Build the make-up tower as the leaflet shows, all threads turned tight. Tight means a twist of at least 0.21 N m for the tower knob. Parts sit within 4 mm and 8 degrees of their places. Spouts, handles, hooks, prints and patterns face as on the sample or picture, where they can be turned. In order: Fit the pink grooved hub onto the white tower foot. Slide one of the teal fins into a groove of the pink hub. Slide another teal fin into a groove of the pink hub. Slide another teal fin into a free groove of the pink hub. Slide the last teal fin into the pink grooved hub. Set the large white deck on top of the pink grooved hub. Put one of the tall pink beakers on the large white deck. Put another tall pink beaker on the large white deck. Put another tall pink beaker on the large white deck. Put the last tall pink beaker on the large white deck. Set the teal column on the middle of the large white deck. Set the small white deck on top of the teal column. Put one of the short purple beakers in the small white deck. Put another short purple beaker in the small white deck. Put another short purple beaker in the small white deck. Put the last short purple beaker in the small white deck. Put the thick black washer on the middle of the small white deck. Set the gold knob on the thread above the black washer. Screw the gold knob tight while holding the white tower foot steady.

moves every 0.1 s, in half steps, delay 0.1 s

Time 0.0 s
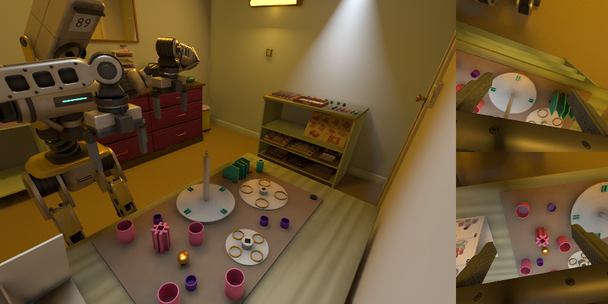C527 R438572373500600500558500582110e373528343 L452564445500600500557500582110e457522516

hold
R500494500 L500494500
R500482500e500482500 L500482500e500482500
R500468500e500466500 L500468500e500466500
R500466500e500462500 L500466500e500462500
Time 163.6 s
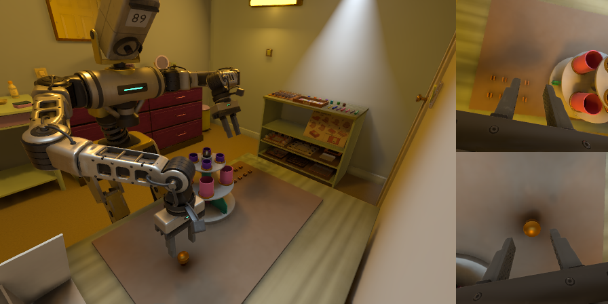C527 R478619348500600500434500425052e407557360 L513584450535587464429500430034e506543540

L518528534509502505500
L511524517
L505514506501500502500
L501504502
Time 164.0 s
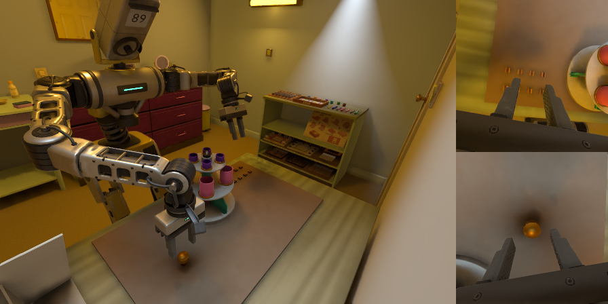C527 R478620348500600500434500425052e407558360 L517590458530590469428500431034e503545547

hold
hold
R502512499
R502526499
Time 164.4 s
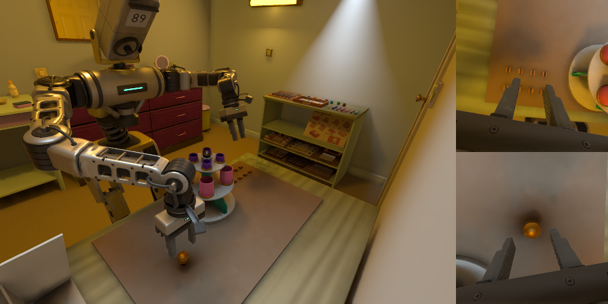C527 R478620348500600500434500425052e407558360 L517591459529591469428500431034e503545547

R500538500
R500540500e505512506
R500534500
R502522499
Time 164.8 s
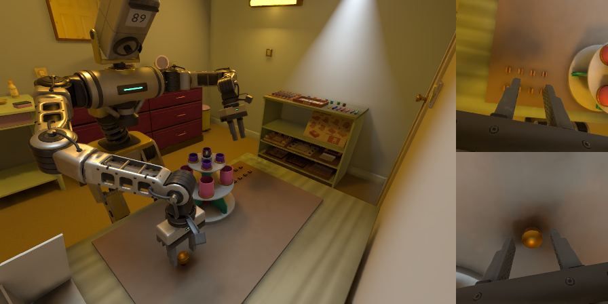C527 R478628348500600500434500425052e408561361 L517590458529591469428500431034e503545547

R500510500
R500502500
hold
R500500500500500500473
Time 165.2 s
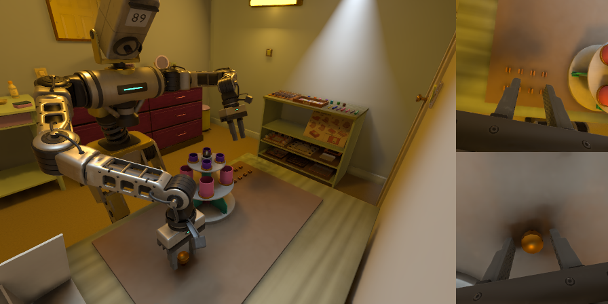C527 R478630348500600500434500425052e408562362 L517590458529591469428500431034e503545547

hold
hold
hold
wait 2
R500484500
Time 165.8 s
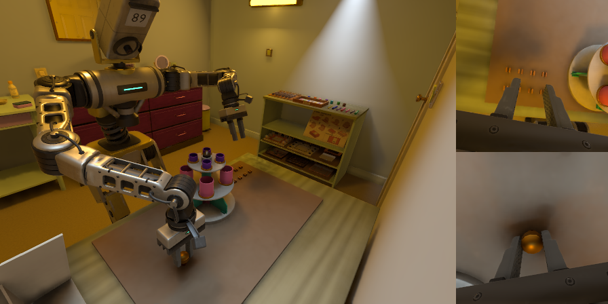C527 R478630348500600500434500425029e408562362 L517590458529591469428500431034e503545547

R500464500500498500500
R500442500
R501426502500496500500
R502410509500492500500
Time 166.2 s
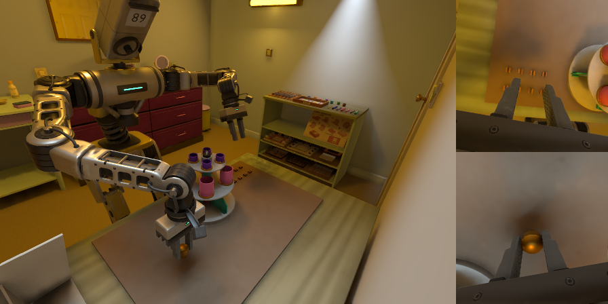C527 R478621348500600500435500424029e407559361 L517590458529591469428500431034e503545547

R503402518500490500500
R504402532501486502500e502448496
R507408545501482502500
R510418558500478500500 Le500490500
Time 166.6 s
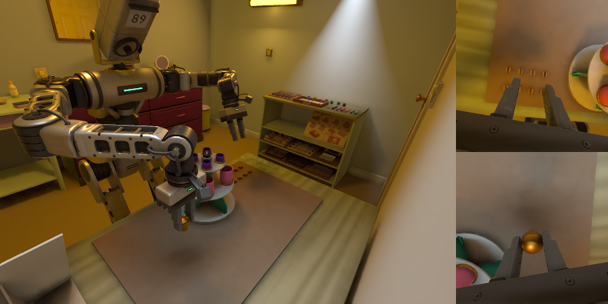C527 R479600353500600500442500418029e407549359 L517591458529591469428500431034e503546547

R512428571500474500500e512468509
R512438581501472502500
R514448587501470502500
R516446589500470500500
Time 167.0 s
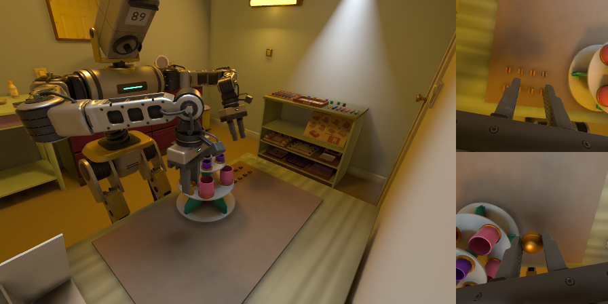C527 R481585369500600500459500409029e410542361 L517591458529591469428500431034e503544547

R513448589500470500500
R513448589500470500500
R516450589500468500500
R516456589500468500500e535470539
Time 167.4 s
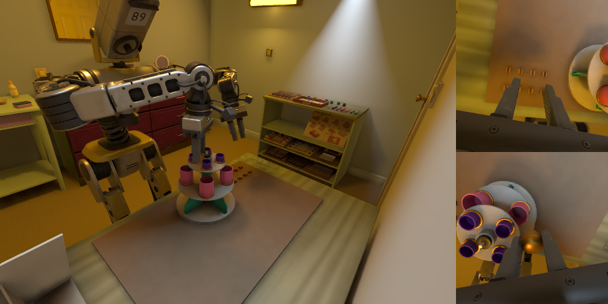C527 R484574388500600499482499402029e417537366 L517591458529591469428500431034e503544547

R514468587501470502500e528464539
R512492574503474500500e522472531
R509514554502480499500
R505526529500488500500
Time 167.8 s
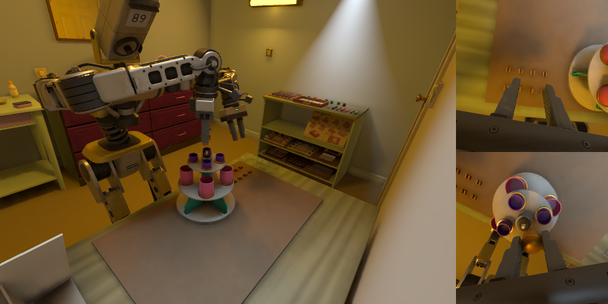C527 R487569406500600500503500400029e424530374 L517590459529591469428500431034e503545547

R501526512
R501516504
hold
hold
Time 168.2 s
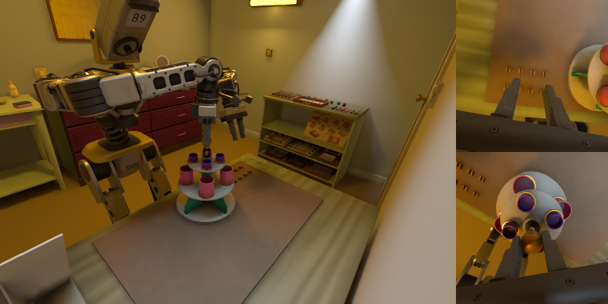C527 R488573409500600500506500400029e425532375 L517590458529591469428500431034e503545547

R502508499
R502518499502500499500
R500518500
R499512498
R500510500
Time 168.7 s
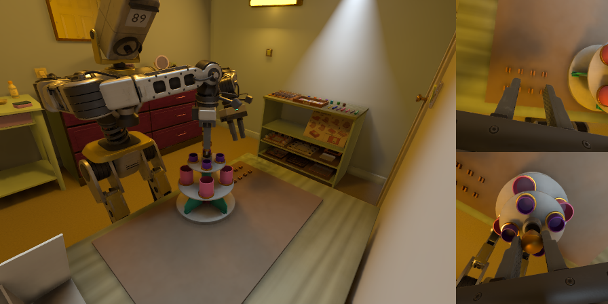C527 R488576409500600500506500400029e425534375 L517591458529591469428500431034e503545547

R500510500
hold
hold
R500502500500528500500
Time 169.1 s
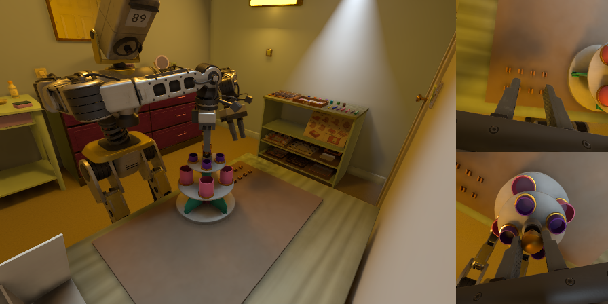C527 R488578408500600500506500400029e425535375 L517591458529591469428500431034e503545547

R500502500500562500500
R500502500500588500500e497490500
R500502500500602500500
R500502500500610500500
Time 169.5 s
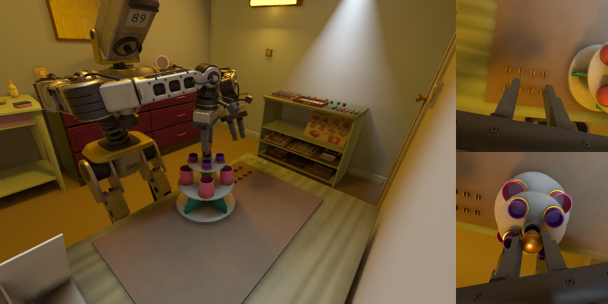C527 R488578408500600500467500406029e425534374 L517591458529591469428500431034e503545547

R500502500500612500500
R500502500500612500500e497492500
R500502500500612500500
R501502502500612500500
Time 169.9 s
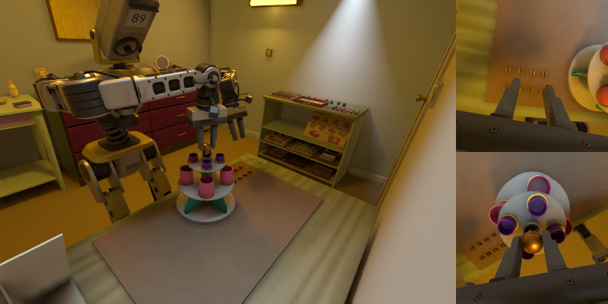C527 R488578408500600500408500460029e424533375 L517590458529591469428500431034e503545547

R501502502501610502500e498492501
R501502502500610500500
R501502502500612500500
R501502502500612500500e498492501
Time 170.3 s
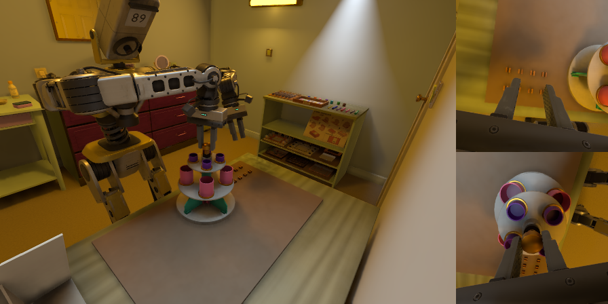C527 R488578408500600500409500541029e424531375 L517590458529591469428500431034e503545547

R501502502502612499500
R501502502502612499500
R501502502500612500500e500492503
R503502500500612500500
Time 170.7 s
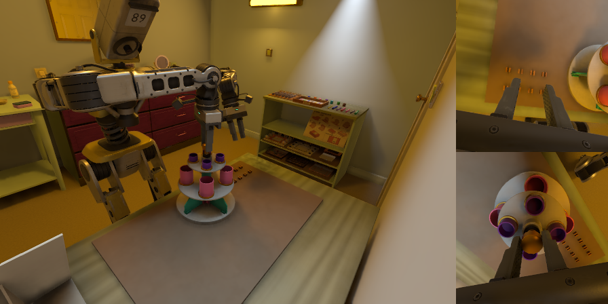C527 R487578408500600500469500595029e424529375 L517590458529591469428500431034e503545547

R503502500500612500500e497486502
R503502500502612499500
R503502500500610500500
R502502499500610500500e497488502
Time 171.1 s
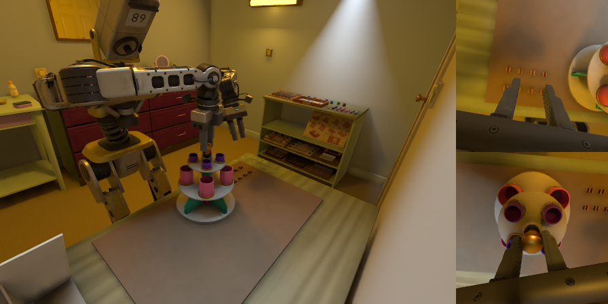C527 R487578408500600500550500587029e424527375 L517590458529591469428500431034e503545547

R502502499500612500500
R502502499499612498500
R502502499499612498500e497486502
R502502499500612500500
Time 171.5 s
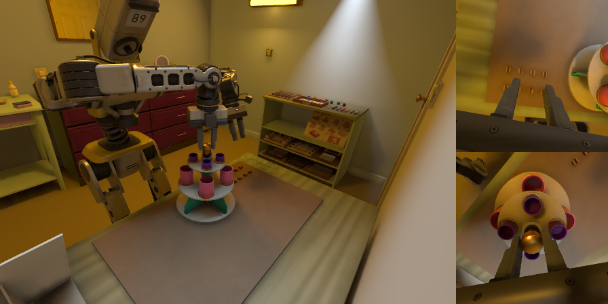C527 R488578409500600500598500522029e423525376 L517590459529591469428500431034e503545547

R502502499500610500500
R500502500500596500500e498486504
R500502500500574500500
R500502500500542500500
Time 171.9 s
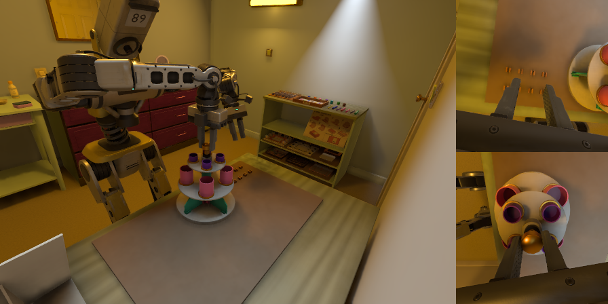C527 R488578408500600500584500446029e423522377 L517590458529591469428500431034e503545547

hold
R500502500500502500500
hold
R500502500500500500511
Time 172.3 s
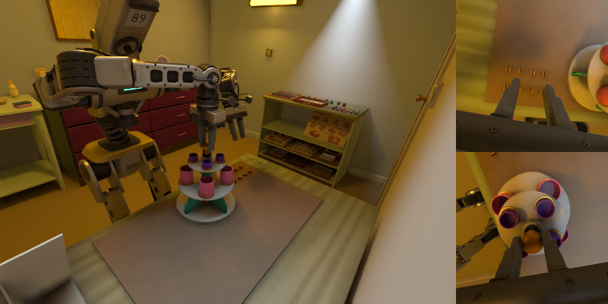C527 R488578408500600500572500431029e423521377 L517590458529591469428500431034e503545547

hold
hold
hold
R500500500500492500500 L497502500
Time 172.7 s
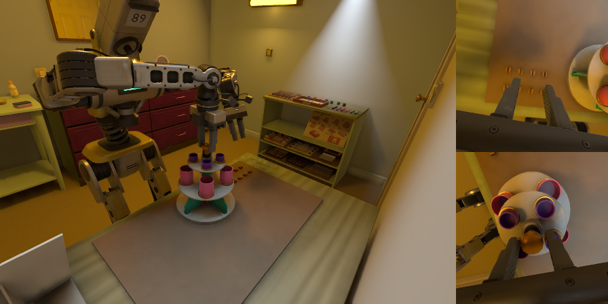C527 R488578408500600500572500431040e423521377 L517591458529591469428500431034e503545547

R500500500500460500500 L487508500499504498500
R500500500500422500500 L473520498496510495500
R500498500500400500500e500508497 L456532496492518493500
R500500500500392500500 L442544494488524491500
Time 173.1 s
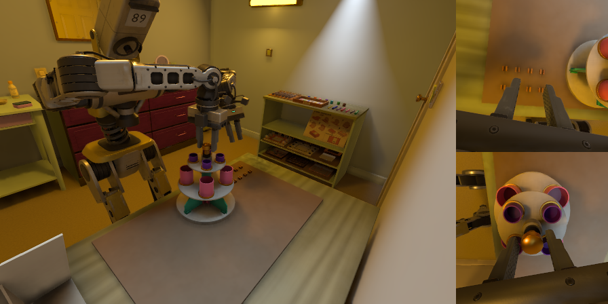C527 R488578409500600500593500464040e423523376 L513593458530589466424500435034e502546548

R500500500499390498500 L435550487485528491500
R500500500500390500500e499512496 L433554478485532491500
R502500499500388500500 L439556466484532492500
R500500500500388500500 L447558455484532492500e511526479
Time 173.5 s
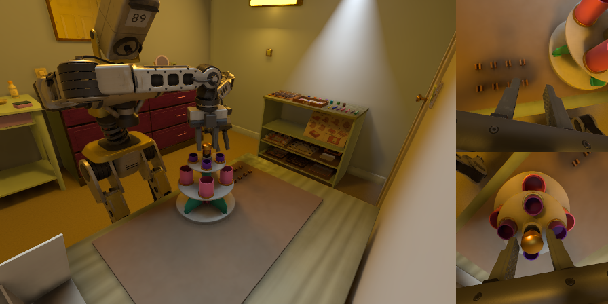C527 R488578408500600500590500544040e423525376 L499605454527583451412500453034e500550552

R500500500500388500500 L457558445485532494500
R500500500500388500500e502508499 L466556436484530495500
R500502500500388500500 L476552436485526497500
R500500500500390500500 L483542442488522497500
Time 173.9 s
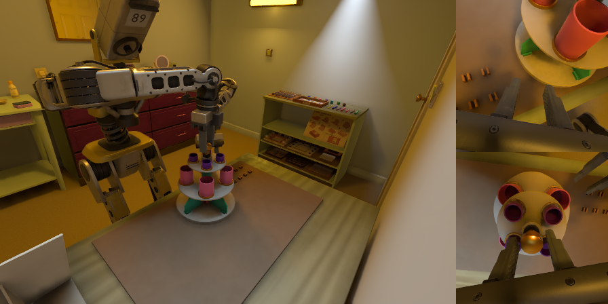C527 R488578409500600500528500596040e424528375 L490617442517575436403500474034e503557545

R500500500500390500500 L490528457490516497500
R500500500500388500500e503506500 L494518472493510498500
R500500500500388500500 L499516478
R500500500500388500500 L501516479
